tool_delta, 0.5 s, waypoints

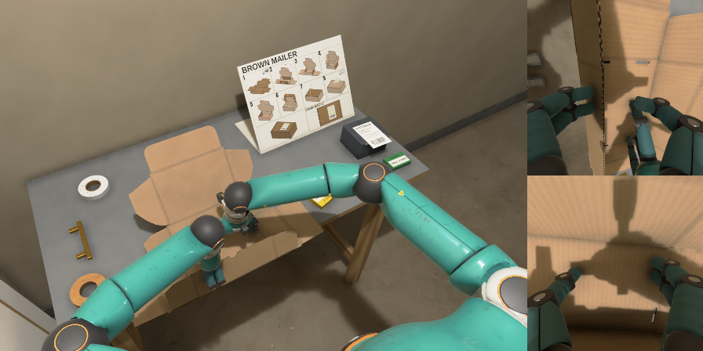R -77 909 606, -12 97 19, 79 -2 61, 99, tips 0 -58 146, 12 58 147, -12 58 146. L -139 870 495, -14 96 25, -47 -28 83, 49, tips 0 33 130, 12 -34 131, -12 -33 130. Base. Camera 930, 1 74 68, 100 -1 0

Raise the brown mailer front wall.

R495501517499499500504t500495500i500500500m500499501 L500528523498500500494t500500500i500506498m500506500
